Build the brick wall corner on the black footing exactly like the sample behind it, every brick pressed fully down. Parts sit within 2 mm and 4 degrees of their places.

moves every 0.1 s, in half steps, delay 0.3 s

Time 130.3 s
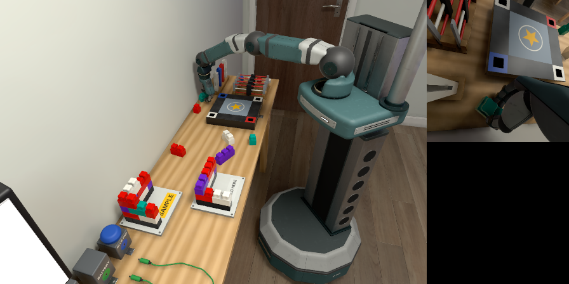C540 R475702603466580549546560434023t515526624i522564625m504565625e538606540

R501396428500556500500
R502412406500564500500
R502436388498570500500
R502456378498574500500
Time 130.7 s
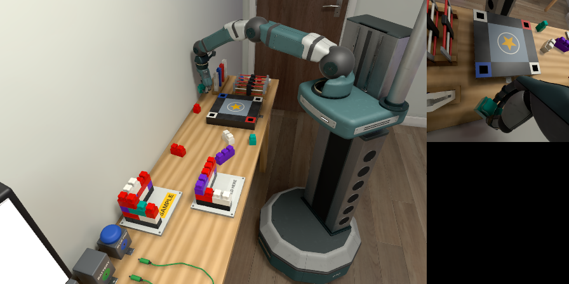C540 R476682597479580557527561425023t515526624i522564625m504564625e538584534

R504474374498578498500
R504484376498582498500
R502492380498584500500
R502496384500586500500
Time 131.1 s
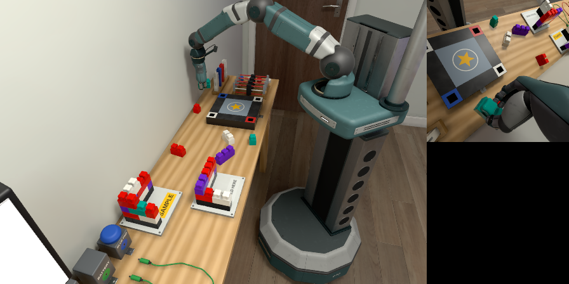C540 R477669573509580560486561422023t515526624i522564625m504564625e539567522

R504500388500586500500
R506500392500586500500
R506500396498588500500
R506500398498588500500
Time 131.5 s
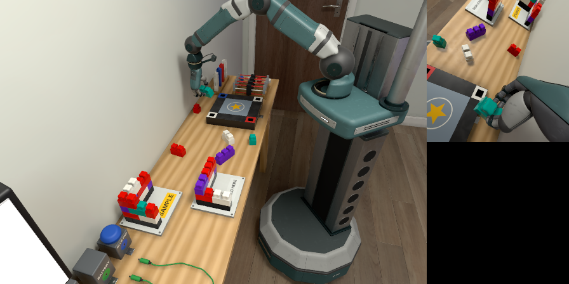C540 R479667547542580543443560444023t515526624i522564625m504564625e539559511

R506500400500588500500
R508500400500588500500
R510500400500586500500
R510500400500586500500
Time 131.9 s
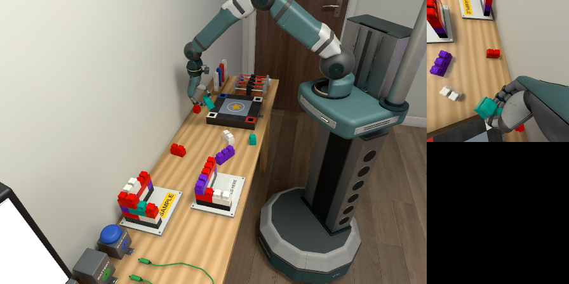C540 R481667527558580514422560483023t515526624i522564625m504564625e539555505

R512500398500584500500t503518495
R512500396500582500500
R514500392500580500500
R514500388500578500500
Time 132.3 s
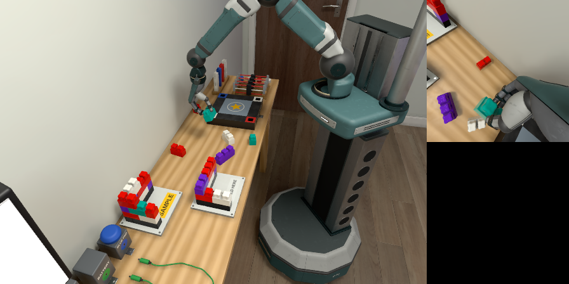C540 R483667501552580472429560538023t515526624i522564625m504564625e543548494

R516500384500574500500
R516500380498570500500
R516500376498566500500
R516502372498562500500
